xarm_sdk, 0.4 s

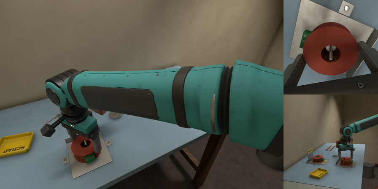R 543 275 51, 0 0 -100, 83 56 0, 95. Camera 146 277 506, 71 -40 -58, -49 -87 0
arm.set_servo_cartesian([543.0, 275.2, 51.2, 179.9, 0.0, 123.8])
arm.set_gripper_position(735)

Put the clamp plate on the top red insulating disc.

arm.set_servo_cartesian([543.5, 274.2, 60.0, 180.1, 0.0, 123.8])
arm.set_gripper_position(850)
